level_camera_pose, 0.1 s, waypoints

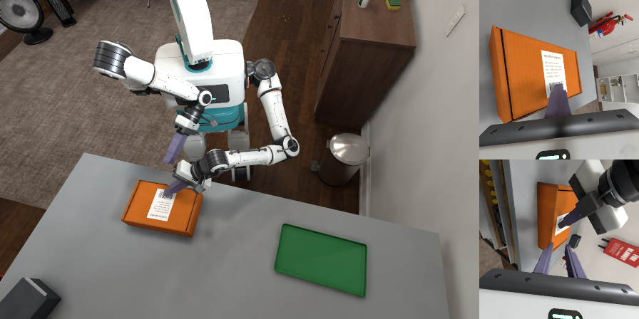R -280 788 445, -48 49 -73, -9 -86 -51, 30. L -286 844 342, -76 64 -15, -65 -75 13, 0. Base. Camera 934, -2 87 49, 100 3 0
R430697361452549427491414449030 L429711335424564485435425513000 B500500500

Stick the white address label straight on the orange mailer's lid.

R430697361452548427491414449030 L430704336425564485434426511000
